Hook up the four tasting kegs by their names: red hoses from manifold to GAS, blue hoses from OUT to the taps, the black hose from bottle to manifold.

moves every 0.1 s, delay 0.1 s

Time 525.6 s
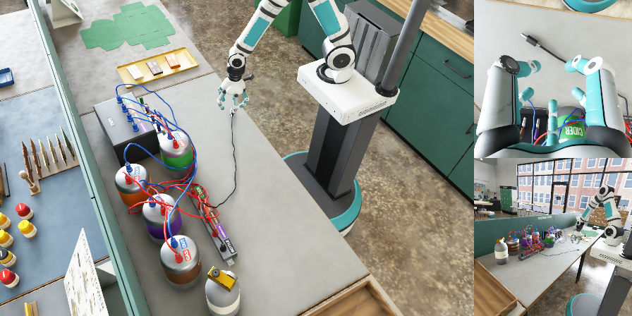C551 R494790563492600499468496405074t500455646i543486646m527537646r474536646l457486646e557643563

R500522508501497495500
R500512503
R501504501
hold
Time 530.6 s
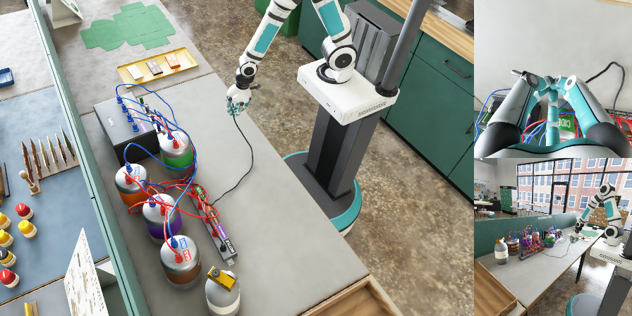C551 R499786546475597496469488406009t500488646i505498643m509507646r492511647l486495647e564640558

R504463451491500512500t500514491i487505490m485485486r513482486l521507486
R504464450491500512500t500515491i485506489m484484485r514481485l522508485
R504465449490499511500t500516489i483506487m483482483r515479483l524508483
R503466448488499510500
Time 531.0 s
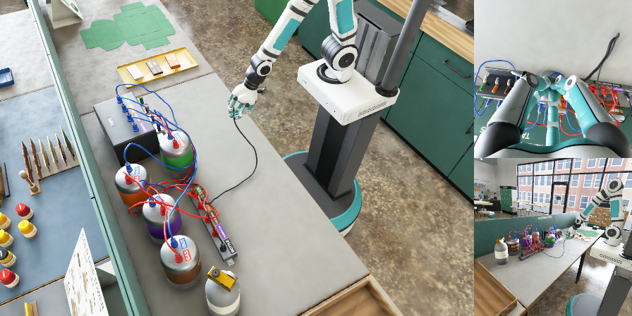C551 R500769524458589485473472408009t500489646i505498643m509507646r493511647l486495646e583633555

R503467447487499509500
R503468445487499507500t500517489l525508483
R504469444486499506500i482507486m482481482r515478482l526509482
R504470443485499505500t500518489r516477481
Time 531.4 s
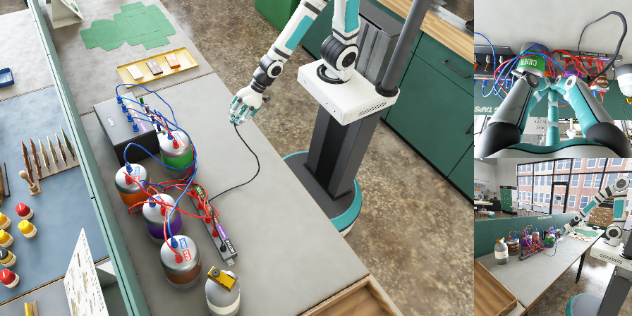C551 R500755501447579469479452415009t500489646i505498643m509507646r493511646l486495646e592631556

R504471442485499504500
R503472441484499503500
R503474442484499502500t500517489r515478482
R502476442484499501500i483506487m483482483l525508483
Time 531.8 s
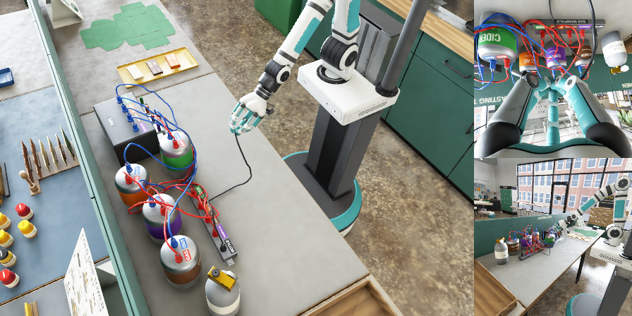C551 R501742475443567452483433428008t500489646i505498643m509507646r493511647l486495646e594631555

R501477441484499500500t500516490r514479484l524508484
R500479441484500499500i484506488m484483484l523508484
R499481441485500498500t500515490r514480484
R498484441485500498500m484483485l523508485
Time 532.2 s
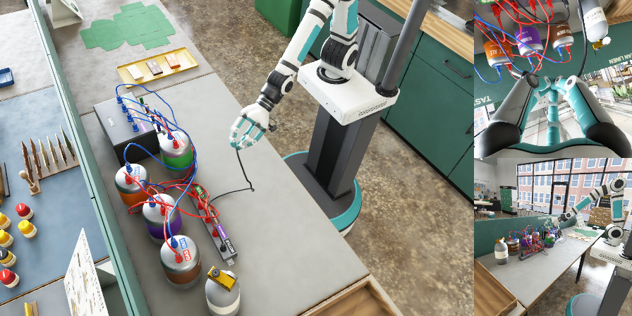C551 R502732448444554438482418445009t500489646i505498643m509507646r493511647l486495646e590633548

R497486441484500497500i485505489m484484485
R496488441484500496500
R495491440484500496500
R494495439484500496500
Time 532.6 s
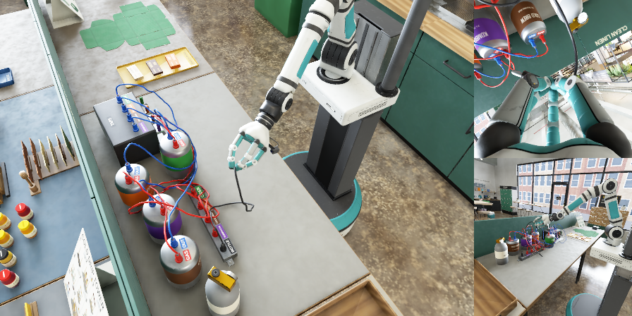C551 R501726421446542427478409465009t500489646i505498643m509507646r493511647l486495646e583637535

R492498439484500495500
R491502440484500495500
R490506441484501495500
R488510441484501495500
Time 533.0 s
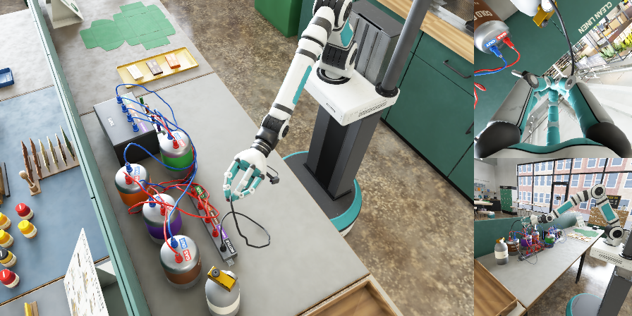C551 R498725393449527419470405487009t500489646i505498643m509507646r493511647l486496646e575648518

R487513442483500495500
R485516447483500495500
R485518452484500495500
R486519461486500496500
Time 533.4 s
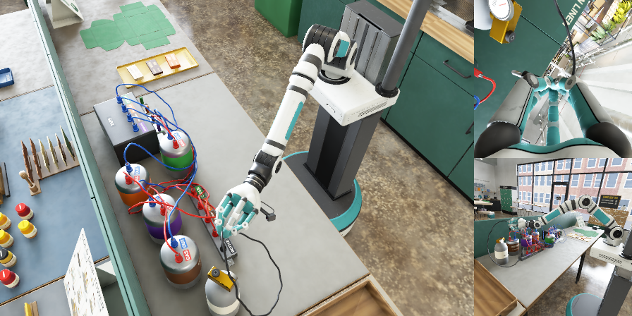C551 R493730367450511414462408510009t500489646i505498643m509507646r493511647l486496646e568667500

R487518470488500498500
R489513482492501499500
R492509492
R495504498
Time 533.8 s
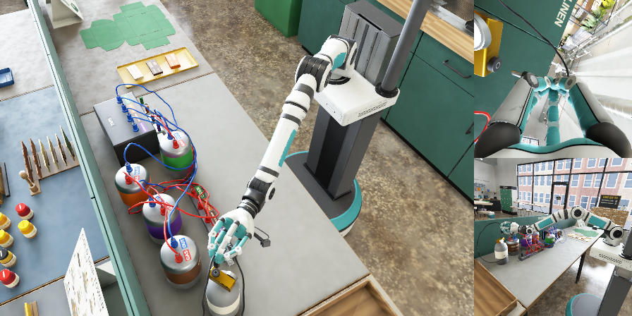C551 R489737354450500413459412523009t500489646i505498643m509508646r493511647l486496646e563688489

hold
hold
Rt500514491i486505490m485485486r512481486l521507486
Rt500509495i492503495m489490492r508487491l515505492
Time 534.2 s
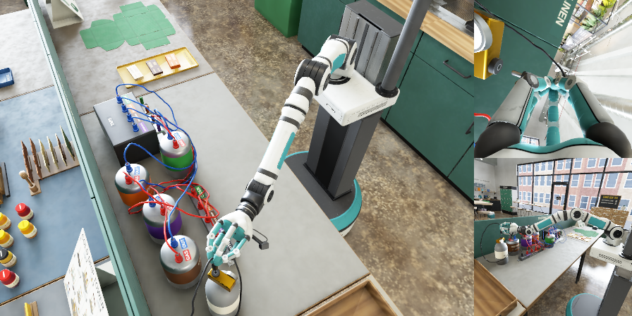C551 R488738354450500413459412523009t500489646i505498643m509508646r493511647l486496646e563691489

Rt500506497i496502498m491493495r506490494l511504495
R500498503m491493494l511504494
R499498504
Rm492494494l511504494
